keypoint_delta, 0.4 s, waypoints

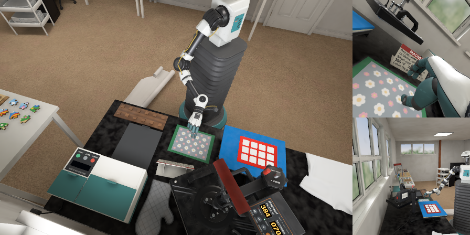R 164 1037 582, -15 88 -46, -28 -48 -83, 46, tips 15 16 124, 23 77 125, 6 77 125, -10 40 66, -21 39 60. Base. Camera 1124, 4 83 56, 100 -4 0

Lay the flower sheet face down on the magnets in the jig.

R504554506490491469493468472t500500500i500500500m500500500r500500500l500500500 B500500500
